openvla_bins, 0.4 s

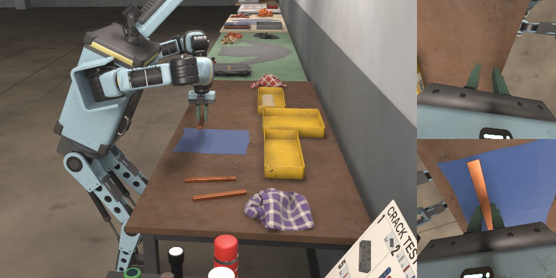R -27 -88 1889, 1 93 37, 99 4 -12, 20. L -39 -265 2133, 2 93 36, -99 -2 12, 27. Base. Camera 701, -1 -93 -37

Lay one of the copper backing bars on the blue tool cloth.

128 128 128 126 128 128 1 128 128 128 128 128 128 62 124 107 128
